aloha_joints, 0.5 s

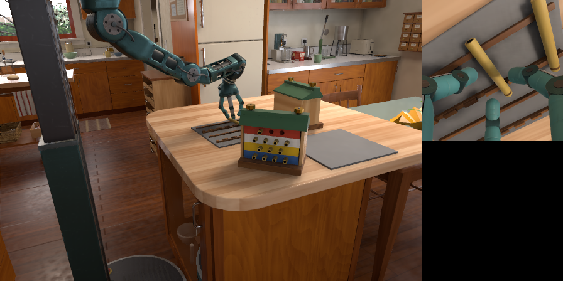R joints -15 51 50 27 -109 77, 598 161 965, 12 -18 -98, 57 -80 21, 42, tips 0 -29 153, 26 15 152, -25 15 152. Torso joints 745. Base. Camera 2 -1070 1377, 34 87 -37, 93 -38 -3
[-0.268, 0.884, 0.878, 0.479, -1.905, 1.349, 0.29, 0.000, -0.029, 0.153, 0.026, 0.015, 0.152, -0.025, 0.015, 0.152, 0.745, 0.000, 0.000, 0.000]

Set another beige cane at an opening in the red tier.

[-0.269, 0.869, 0.844, 0.468, -1.855, 1.317, 0.22, 0.000, -0.023, 0.153, 0.022, 0.013, 0.152, -0.021, 0.013, 0.152, 0.745, 0.000, 0.000, 0.000]
